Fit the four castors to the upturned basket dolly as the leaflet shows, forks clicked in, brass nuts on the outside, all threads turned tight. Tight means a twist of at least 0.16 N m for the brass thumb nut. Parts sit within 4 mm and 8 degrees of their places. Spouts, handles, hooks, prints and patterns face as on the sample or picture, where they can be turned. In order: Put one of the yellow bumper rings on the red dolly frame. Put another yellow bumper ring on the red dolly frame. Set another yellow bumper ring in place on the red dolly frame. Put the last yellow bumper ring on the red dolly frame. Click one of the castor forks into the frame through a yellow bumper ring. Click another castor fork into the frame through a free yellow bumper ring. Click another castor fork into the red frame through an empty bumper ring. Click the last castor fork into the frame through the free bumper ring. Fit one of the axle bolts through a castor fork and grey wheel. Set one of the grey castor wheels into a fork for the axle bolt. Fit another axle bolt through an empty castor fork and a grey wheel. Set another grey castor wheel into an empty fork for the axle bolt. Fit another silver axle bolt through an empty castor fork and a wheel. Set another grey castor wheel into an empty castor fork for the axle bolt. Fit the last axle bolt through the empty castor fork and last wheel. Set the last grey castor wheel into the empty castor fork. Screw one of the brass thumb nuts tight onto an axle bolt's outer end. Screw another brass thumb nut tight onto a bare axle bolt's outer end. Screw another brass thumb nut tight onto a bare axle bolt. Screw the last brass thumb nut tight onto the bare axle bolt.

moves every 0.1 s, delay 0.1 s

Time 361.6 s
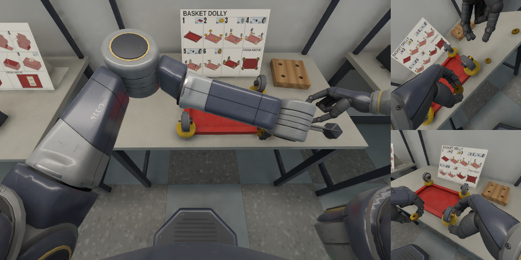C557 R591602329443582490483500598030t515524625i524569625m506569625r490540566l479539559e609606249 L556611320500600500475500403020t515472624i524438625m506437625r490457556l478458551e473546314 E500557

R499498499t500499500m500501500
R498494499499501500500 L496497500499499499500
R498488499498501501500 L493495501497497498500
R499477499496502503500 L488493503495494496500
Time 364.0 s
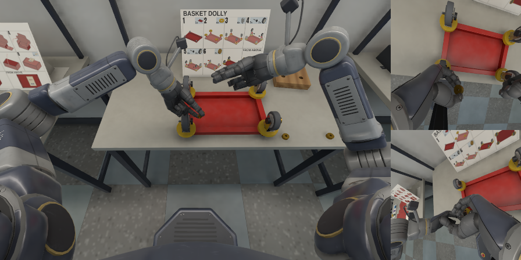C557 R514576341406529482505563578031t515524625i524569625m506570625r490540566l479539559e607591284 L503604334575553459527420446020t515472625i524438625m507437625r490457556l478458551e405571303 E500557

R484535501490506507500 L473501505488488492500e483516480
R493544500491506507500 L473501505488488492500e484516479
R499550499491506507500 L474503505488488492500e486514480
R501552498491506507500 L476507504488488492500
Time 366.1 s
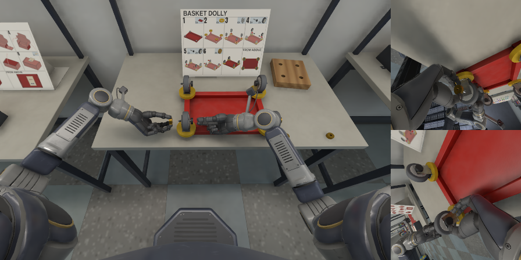C557 R506628342400500498499587550031t515524625i524569625m506570625r490540566l479539559e586623258 L475628341600500502500402517020t515472625i524438625m507437625r490457556l478458551e394600271 E500557

R501499499 L501499499
L502499499
R501500499
R501500499
hold
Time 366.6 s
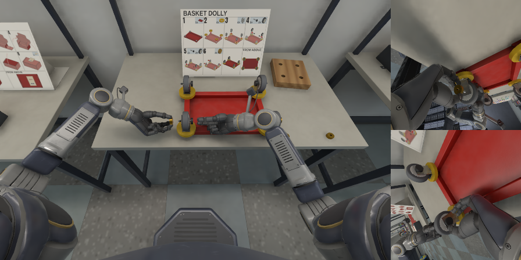C557 R506628342400500498499587550031t515524625i524569625m506570625r490540566l479539559e586623258 L476627341600500502500402517020t515472625i524438625m507437625r490457556l478458551e394600272 E500557

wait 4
R498499499 L504500499500501500500
R495499499 L507500499500502500500
R491499499 L508500499500502500500
R489499499500501500500e500498505 L507500499500502500500
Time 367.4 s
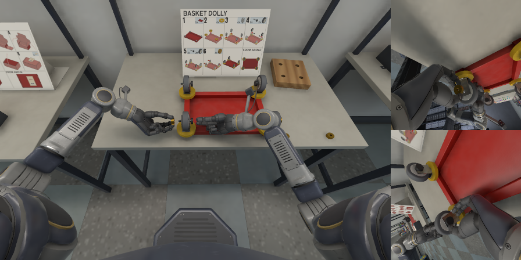C557 R505628342400500498499587550031t515524625i524569625m506570625r490540566l479539559e586623258 L477628341600500500500402517020t515472625i524438625m507437625r490457556l478458551e395600273 E500557

R489499499
R490499498
R493500498
R496500499
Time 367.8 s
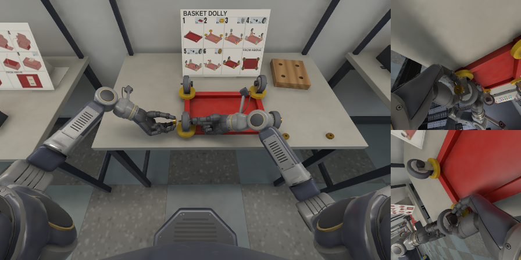C557 R500627342400500498500587550031t515524625i524569625m506570625r490540566l479539559e586623260 L479628341600500499500402518020t515472625i524438625m507437625r490457556l478458551e396600274 E500557

hold
hold
R500499499t500505500i500497500m500496500
Rt500506500i500496500m500495500
Rt500506500i500496500m500495500
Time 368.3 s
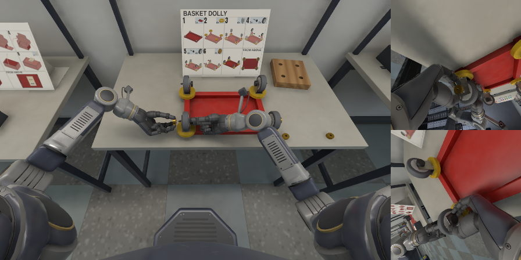C557 R499628342400500499500587550030t515524625i524569625m506569625r490540566l479539559e585623260 L479628341600500499500402518020t515472625i524438625m507437625r490457556l478458551e396600274 E500557

Rt500506500i500496500m500495500
Rt500500499i500496500m500495500
Ri500496500m500500499
Rt500500499i500495500m500500499
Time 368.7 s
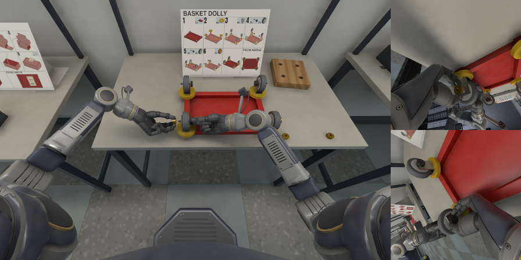C557 R500628342400500499500587550021t515528625i524564625m506565626r490540566l479539559e585623260 L479628341600500499500402518020t515472625i524438625m507437625r490457556l478458551e396600274 E500557

Rt501505499i500499500m500497499
Rt501512498i499497499m500494499r500500498l500501499 L501499499t502486497m499509496
Rr500500497l501500497
Rt501512497i499495498m499494498
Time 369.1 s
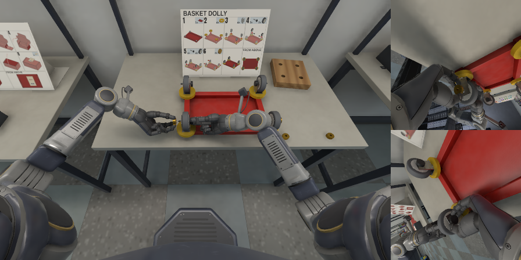C557 R500628342400501499500587550020t515528624i524562626m507564625r490540566l479539559e585623260 L479628341600500499500402518020t515472625i524438625m507437625r490457556l478458551e396600274 E500557

Rt501512497m499493497r500500497l501500497
Rr500500497l501500497
hold
Rr500500497l500500498 Lt500486497m500508497
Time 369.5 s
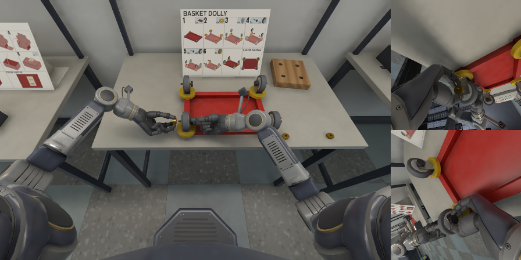C557 R499628342400500499500587550019t515529624i524562625m506564625r491540561l480539555e585623260 L479628341600500499500402518020t516472625i524438625m506438625r490457556l478458551e396600274 E500557

hold
Rr499500497l500501498
hold
hold
Rt500512497r500501499l500501499 L501500499t499486496
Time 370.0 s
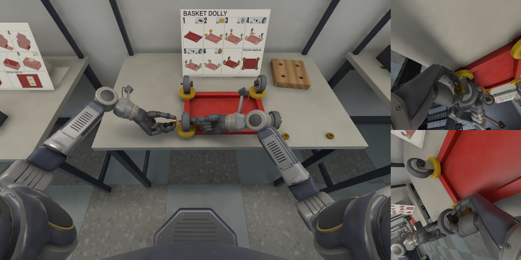C557 R499628342400500499500587550019t515529624i524562625m506564625r490540558l479540552e585623260 L479628341600500499500402518020t516472625i524438625m507438625r490457556l478458551e396600274 E500557

L502500499
L504499499
Rr500501499l500501499 L506499500
L506499500
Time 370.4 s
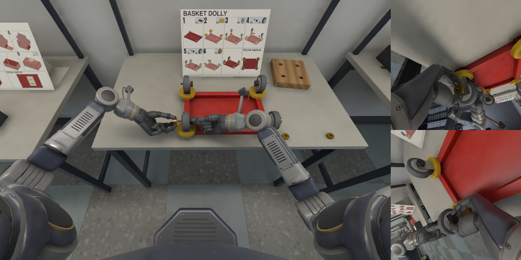C557 R499628342400500499500587550019t515529624i524562625m506564625r490541557l479541552e585623260 L480628341600500499500402518020t515472625i524438625m507437625r490457556l478458551e396600274 E500557

L506500499
Rr500502499 L506499499
L506499499t500485496m499509496
L504499499
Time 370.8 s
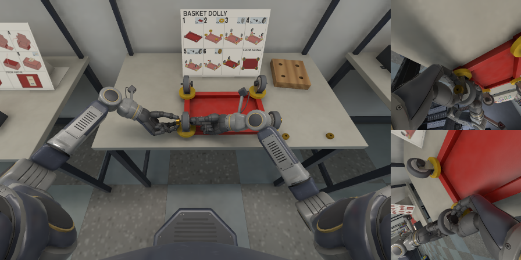C557 R499628342400500499500587550019t515529624i524562625m506564625r490542556l478542551e585623260 L482628342600500499500402518020t515472625i524438625m507437625r490457556l478458551e397601275 E500557

Li499506499
L501500498t501484495
Li499506498m500510496
L501499499
hold
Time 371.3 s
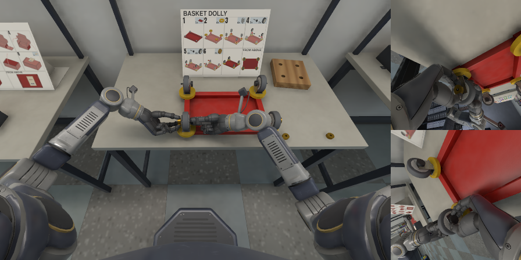C557 R500628342400500499500587550019t515529624i524562625m506564625r490543556l478542551e585623260 L483628342600500499500402517019t515472625i524438625m506437625r490457556l478458551e397601276 E500557

hold
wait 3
R500500499490500500500 L501499499507500500500
R500500499478500500500 L501499499515500500500
R500500499466500500500e512480537 L501499499523500500500e497510480
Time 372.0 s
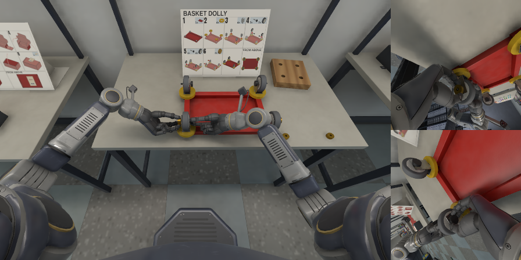C557 R499628342400500499500591541019t514529624i524562625m506564625r490543556l478542551e586622262 L483628342600500499500401510019t516472625i524438625m506437625r490457556l478458551e397601275 E500557

R500500498457500499500 L501499499529500500500
R500499498454500499500t500514496i499495498m500492497 L501499498531500500500
R500499499453500500500i499494498 L501499498531500499500t499482495i498507498m499510495e508520469
R500499499453499500500t501513497i499495499 L501499498531500499500i498508498
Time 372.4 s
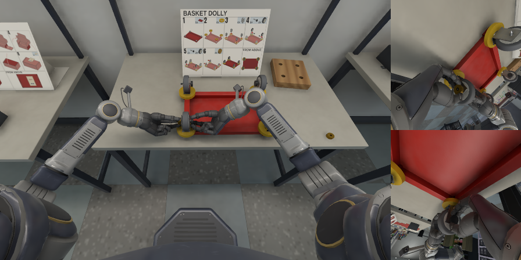C557 R500628342400500499500598478018t514529624i524562625m506564625r490543556l478542551e589613278 L483628341600500499500405468019t516472625i524438625m506437625r490457556l478458551e398608263 E500557

R500498498455499499500t501512497i499496499m500493498e486481533 L500499499530500500500
R500498498463500499500t502513496i499495498m500492497 L500499499525500500500
R500498499475500500500t501511497i499496499m500494498 L501499498519500500500
R500499499497500501500t500504499i500498500m500498499 L501499498510499500500
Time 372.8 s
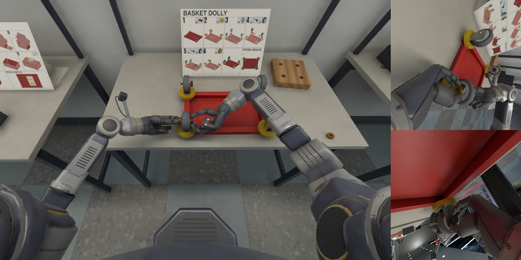C557 R500627342400501498502567426019t513529624i524562625m507564625r490543556l478542551e584605292 L484628341600500499499425434019t515472625i524438625m506437625r490457556l478458551e404616251 E500557

R500499498519500501500t500499500i500501500m499500500
R500499498536500501500t500497500i500502500m500501500e516509479 L500499498501500500500
R500500499547500501500t499496500i500503500m500503500
R500500499551500501500i500502500 L500500499
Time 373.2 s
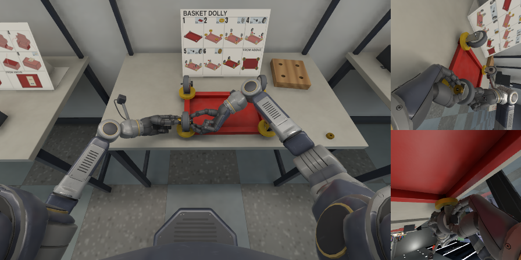C557 R500628342400500498501588452023t514527624i524565625m506565625r490543556l478542551e586607288 L483628341600500499499430429019t514472625i524438625m506437625r490457556l478458551e406618248 E500557

R500499499552501501500m500503500e507523459 L499500499
R500499499551501501500t500499500i500502500m500501500
R500499499549500500500t502506500i500496500m500496500r500497510l501497509 L498499499
R500499499541500500500m500495500e485521459
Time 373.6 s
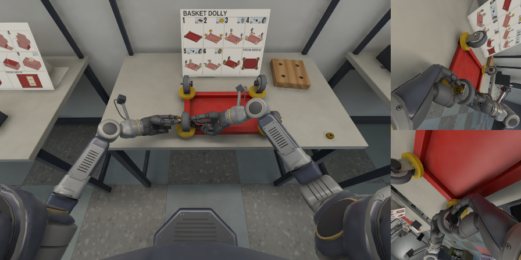C557 R499627342400499498499596527027t513525624i524566625m506568625r490543556l478541551e589617270 L483628342600500499499430429019t514472625i524438625m506437625r490457556l478458551e406618248 E500557

R500499499528500500500i500495500m500495500
R500500499505500500500t500501500i499499500m500499500 L500500498
R500500499482500500500t500507498i499497499m500497499l500501500
R500500499464500500500t500514496i499494498m500494497r500500497l500500498e516480539
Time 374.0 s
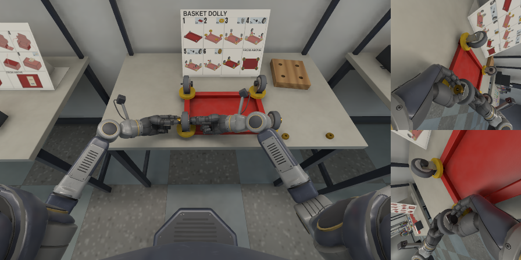C557 R500628342400500498499586551021t515528625i524563626m506565626r490540566l479539560e584624259 L483628342600500500500430429019t514472625i524438625m506437625r490457556l478458551e406618248 E500557

R500500499454500499500t501519494i499492497m500492496l501500497
R500500499449500499500l501500497
R500499499448500499500m499492497r500500497l501501497e498474546 L500499499
R500499498449500499500
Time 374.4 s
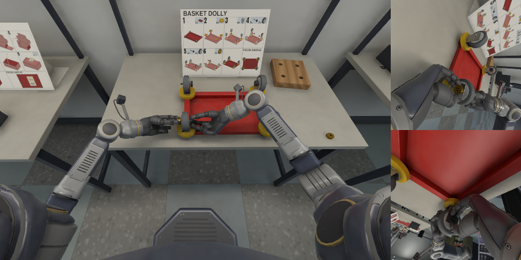C557 R499628342400500499500600494018t514530624i524562625m507564625r490540563l479539557e589614277 L483628342600500500499429429019t515472625i524438626m506437625r490457556l478458551e406618248 E500557

R500499498451500499500t503517495r500500497l500500498 Lt500485496i499507498m500509497
R500498498459500500500i498492498m500491497r500500497l500500498
R500498498470500500500
R500499498485500500500r500501498l500501498
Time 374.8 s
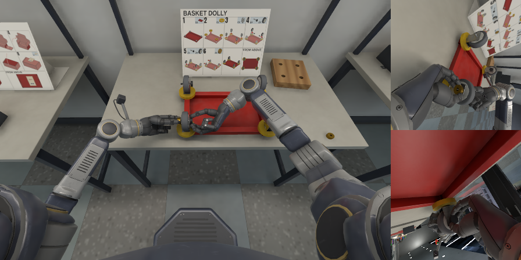C557 R499627342400500499501567426018t514530624i524562625m506564625r491540559l479539554e583606291 L483628341600500499499429429019t515472625i524438626m506437625r490457556l478458551e406618248 E500557

hold
R500499499500500500500
Rr499501499l500501499
hold
hold
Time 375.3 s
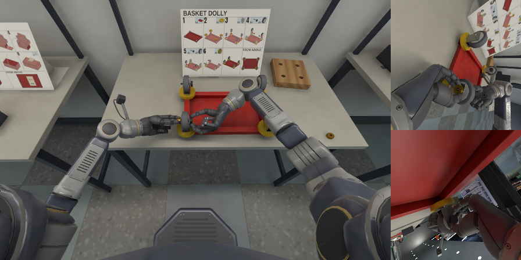C557 R499627342400501499501561421018t514530624i524562625m506564625r490541557l479541552e581605293 L483628341600500499499429429019t515472625i524438626m506437625r490457556l478458551e406618248 E500557

Rr500501499l500501499
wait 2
L500499498500499500500
R499499499502499501500e501496502 L501499497498497500500t499489497i499505498m500507497
R499499498511499501500 L501498498489498500500t500496499i500502499m500502499e489491509
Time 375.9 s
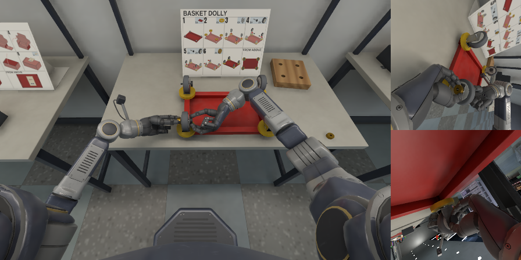C557 R499628342400500498501561421018t515530624i524562625m506564625r490542556l478542551e581605293 L483628341600500501500429430019t515472625i524438626m506437625r490457556l478458551e406618247 E500557

R499499498523500500500 L501499498477499500500t500501500i500499500m500499500
R499499499536500500500 L500500498464500499500t501502500i500498500m500498500
R499499499546500501500 L500500498454501499500t501503500i500497500m500497500e481470548
R499499498551500501500t498517495r500501499 L501499499449501499500t501504500i500497500m500497500
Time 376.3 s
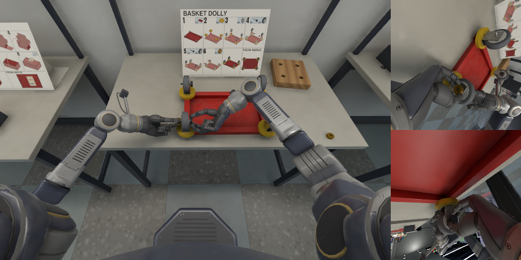C557 R499628342400500498501588452018t517530624i524563625m506563625r490542556l478542551e586607289 L483628341600500502501407464024t514474625i524435626m506435626r490457556l478458551e400612256 E500557

R499499499552500501500e508523459 L500499500448500499500e497471552
R499499499552500501500 L500500499449500499500t500501500i499498500
R499499499550500501500 L500499499451500499500t500494500i499503500m500504500r501503511l501503509
R499499499541500501500e486522458 L500499499460500499500t500493499i499503499m500503499r501503510l501502508e515487533
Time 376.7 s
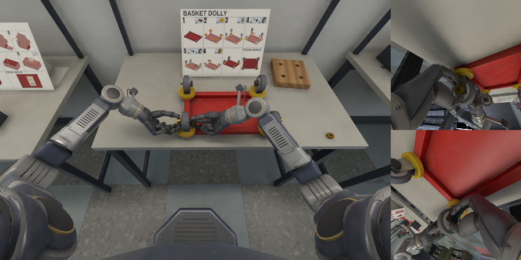C557 R499627342400500498500598518018t515530624i523562625m506564625r490543556l478542551e589617271 L483628341600500502500405531029t515477625i524433626m506432626r490457556l478458551e398600277 E500557

R499499498528500501500 L499499499473500499500t500496500i500503500m501504500r500502509l501502507
R499500498505500500500 L499500499495500500500t501496499i500503499m500502499r500500502l500500502
R499500499482500500500 L500500499518500500500t502490497i499506498m500505498r500499498l500500499
R499501499464500499500e516479540 L500500499536500501500t502488497i499506498m500505498r500500497l501500497e486509474
